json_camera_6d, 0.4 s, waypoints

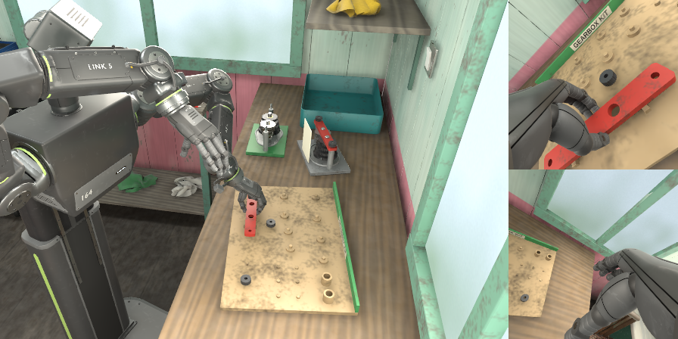R -101 -21 840, -1 82 57, 89 27 -37, 81, tips 13 -10 103, 18 89 104, 3 90 105, -11 90 102, -24 88 86. L -9 127 1302, 0 82 58, -100 -3 4, 26, tips 13 -20 104, 20 -59 105, 5 -59 105, -8 -34 48, -18 -34 44. Base. Camera 883, 0 -82 -57
{"right": {"position": [-0.101, -0.021, 0.840], "rotation": [0.462, -0.507, 0.728, 0.887, 0.270, -0.374], "gripper": 0.081, "thumb": [0.013, -0.010, 0.103], "index": [0.018, 0.089, 0.104], "middle": [0.003, 0.090, 0.105], "ring": [-0.011, 0.090, 0.102], "little": [-0.024, 0.088, 0.086]}, "left": {"position": [-0.009, 0.127, 1.302], "rotation": [-0.049, 0.577, -0.815, -0.999, -0.029, 0.039], "gripper": 0.026, "thumb": [0.013, -0.020, 0.104], "index": [0.020, -0.059, 0.105], "middle": [0.005, -0.059, 0.105], "ring": [-0.008, -0.034, 0.048], "little": [-0.018, -0.034, 0.044]}, "base": [0.000, 0.000, 0.000]}

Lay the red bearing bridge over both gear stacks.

{"right": {"position": [-0.102, -0.021, 0.840], "rotation": [0.462, -0.507, 0.728, 0.887, 0.269, -0.375], "gripper": 0.081, "thumb": [0.013, -0.010, 0.103], "index": [0.018, 0.089, 0.104], "middle": [0.003, 0.090, 0.105], "ring": [-0.011, 0.090, 0.102], "little": [-0.024, 0.088, 0.086]}, "left": {"position": [-0.006, 0.102, 1.294], "rotation": [-0.058, 0.577, -0.815, -0.998, -0.034, 0.047], "gripper": 0.011, "thumb": [0.016, -0.047, 0.095], "index": [0.018, -0.044, 0.101], "middle": [0.004, -0.045, 0.100], "ring": [-0.008, -0.035, 0.047], "little": [-0.018, -0.035, 0.043]}, "base": [0.000, 0.000, 0.000]}
